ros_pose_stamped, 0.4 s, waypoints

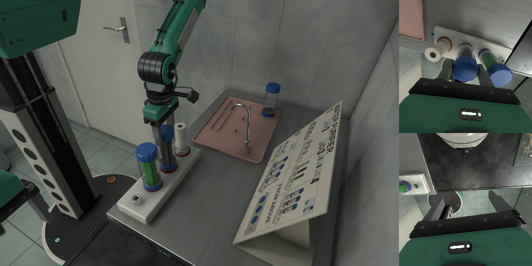R 466 -433 1065, 0 0 -100, 0 -100 0, 110. L 493 -15 980, 0 1 -100, -3 -100 -1, 58. Base. Camera 798 -483 1429, -30 72 -63, 93 38 -1
right_pose: {position: {x: 0.4655, y: -0.4333, z: 1.0645}, orientation: {x: -1.000, y: 0.000, z: 0.001, w: 0.001}}
right_gripper: {position: 0.1100}
left_pose: {position: {x: 0.4930, y: -0.0148, z: 0.9796}, orientation: {x: -1.000, y: 0.014, z: 0.002, w: 0.003}}
left_gripper: {position: 0.0580}
base: {forward: 0.0000, left: 0.0000, turn_left: 0.000}

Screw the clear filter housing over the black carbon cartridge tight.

right_pose: {position: {x: 0.4655, y: -0.4337, z: 1.0645}, orientation: {x: -1.000, y: 0.000, z: 0.001, w: 0.000}}
left_pose: {position: {x: 0.4929, y: -0.0145, z: 0.9796}, orientation: {x: -0.895, y: 0.446, z: 0.002, w: -0.002}}
left_gripper: {position: 0.0478}
base: {forward: -0.0002, left: -0.0004, turn_left: 0.000}
